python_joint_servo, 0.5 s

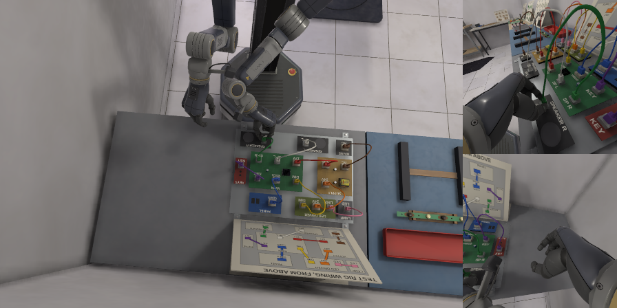R joints 1 27 11 111 -1 -97 20, 517 -253 235, 14 26 -95, 88 -47 1, 17, tips 16 25 124, 15 69 125, 7 43 74, -10 40 66, -21 39 60. L joints -60 48 32 34 -73 -89 141, 522 -53 48, 47 5 -88, -9 -99 -11, 1, tips 17 -35 124, 16 -57 126, 6 -45 63, -10 -43 56, -22 -42 51. Torso joints 649. Base. Camera 876 -180 1206, -24 0 -97, -2 100 1
right.servo_j([0.019, 0.474, 0.200, 1.939, -0.013, -1.697, 0.348])
right.gripper.move(0.017)
right.move_thumb(0.016, 0.025, 0.124)
right.move_index(0.015, 0.069, 0.125)
right.move_middle(0.007, 0.043, 0.074)
right.move_ring(-0.010, 0.040, 0.066)
right.move_little(-0.021, 0.039, 0.060)
left.servo_j([-1.053, 0.831, 0.561, 0.601, -1.278, -1.549, 2.461])
left.gripper.move(0.001)
left.move_thumb(0.017, -0.035, 0.124)
left.move_index(0.016, -0.057, 0.126)
left.move_middle(0.006, -0.045, 0.063)
left.move_ring(-0.010, -0.043, 0.056)
left.move_little(-0.022, -0.042, 0.051)
torso.move(0.649)
base.move(0.000, 0.000, 0.000)

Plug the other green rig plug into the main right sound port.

right.servo_j([0.020, 0.478, 0.199, 1.935, -0.014, -1.697, 0.347])
right.move_middle(0.007, 0.044, 0.075)
right.move_ring(-0.010, 0.040, 0.065)
left.servo_j([-1.041, 0.835, 0.561, 0.559, -1.276, -1.536, 2.483])
left.gripper.move(0.000)
left.move_thumb(0.017, -0.063, 0.112)
left.move_index(0.022, -0.026, 0.110)
